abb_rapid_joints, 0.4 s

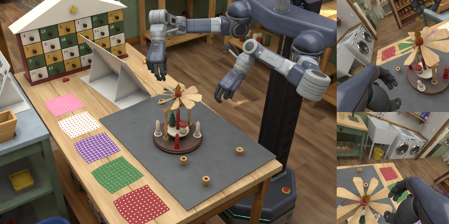R joints 26 94 -59 62 90 -82 0, 604 -79 336, -12 14 -98, 76 65 0, 30, tips 15 24 125, 24 70 126, 7 69 126, -10 40 66, -22 40 59. L joints 40 102 -77 124 70 -91 101, 421 91 251, 4 -16 -99, -97 -23 0, 26, tips 15 -26 125, 24 -67 125, 7 -67 125, -10 -40 66, -22 -39 60. Torso joints 561. Base. Camera 1349 1079 1166, -44 -67 -60, -83 55 0
T_ROB_R: MoveAbsJ [25.5,93.6,-59.0,62.0,89.8,-82.4,-0.5], vmax, fine, tool0;
T_ROB_R: g_MoveTo 30.4;
T_ROB_R: Set_thumb [15.1,24.0,124.5];
T_ROB_R: Set_index [23.6,69.7,125.8];
T_ROB_R: Set_middle [6.6,69.1,125.5];
T_ROB_R: Set_ring [-9.9,40.4,65.6];
T_ROB_R: Set_little [-21.8,39.6,59.1];
T_ROB_L: MoveAbsJ [39.9,102.4,-77.0,123.8,69.5,-91.0,101.1], vmax, fine, tool0;
T_ROB_L: g_MoveTo 26.1;
T_ROB_L: Set_thumb [14.7,-26.2,124.6];
T_ROB_L: Set_index [23.6,-67.3,125.3];
T_ROB_L: Set_middle [6.6,-67.5,125.3];
T_ROB_L: Set_ring [-10.0,-40.0,65.6];
T_ROB_L: Set_little [-21.6,-39.0,59.6];
Set_torso [561.0];
Set_base [0.0,0.0,0.0];

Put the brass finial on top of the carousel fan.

T_ROB_R: MoveAbsJ [25.5,93.3,-59.1,60.9,89.5,-82.1,-1.8], vmax, fine, tool0;
T_ROB_R: Set_thumb [15.1,23.7,124.5];
T_ROB_R: Set_middle [6.6,69.7,125.5];
T_ROB_R: Set_ring [-9.9,39.9,65.6];
T_ROB_R: Set_little [-20.8,38.6,59.2];
T_ROB_L: MoveAbsJ [39.9,102.4,-76.9,123.8,69.5,-91.0,101.1], vmax, fine, tool0;
T_ROB_L: g_MoveTo 26.7;
T_ROB_L: Set_thumb [14.8,-26.1,124.7];
T_ROB_L: Set_index [23.6,-68.1,125.3];
T_ROB_L: Set_middle [6.6,-67.4,125.3];
T_ROB_L: Set_ring [-10.0,-40.0,65.8];
T_ROB_L: Set_little [-21.0,-39.0,59.1];
